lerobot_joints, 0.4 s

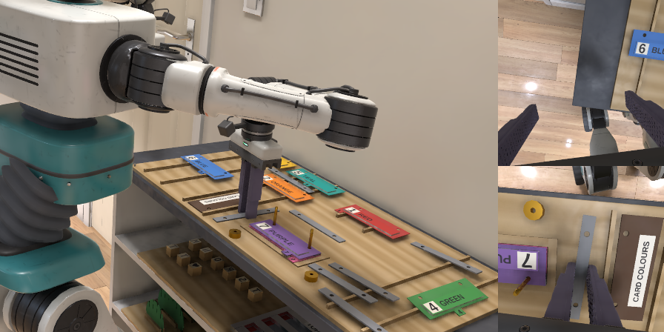R joints 81 65 -94 130 80 -84 86, 336 -248 822, 0 0 -100, 34 94 0, 17. L joints 101 46 -90 113 -80 94 -112, 410 180 953, 0 0 -100, 0 -100 0, 128. Torso joints 316. Base. Camera -705 -971 1399, 76 54 -35, 61 -79 11
{"right_j1.pos": 81.4, "right_j2.pos": 64.7, "right_j3.pos": -93.6, "right_j4.pos": 130.4, "right_j5.pos": 79.7, "right_j6.pos": -83.7, "right_j7.pos": 86.1, "right_grip.pos": 14, "left_j1.pos": 101.4, "left_j2.pos": 45.5, "left_j3.pos": -90.3, "left_j4.pos": 112.6, "left_j5.pos": -79.6, "left_j6.pos": 94.2, "left_j7.pos": -112.5, "left_grip.pos": 100, "t1.pos": 315.9, "forward.pos": 0.0, "left.pos": 0.0, "turn_left.pos": 0.0}

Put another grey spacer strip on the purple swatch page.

{"right_j1.pos": 86.0, "right_j2.pos": 67.8, "right_j3.pos": -89.6, "right_j4.pos": 132.1, "right_j5.pos": 86.6, "right_j6.pos": -88.5, "right_j7.pos": 76.0, "right_grip.pos": 7, "left_j1.pos": 101.5, "left_j2.pos": 45.5, "left_j3.pos": -90.3, "left_j4.pos": 112.6, "left_j5.pos": -79.6, "left_j6.pos": 94.2, "left_j7.pos": -112.4, "left_grip.pos": 100, "t1.pos": 316.0, "forward.pos": 0.0, "left.pos": 0.0, "turn_left.pos": 0.0}
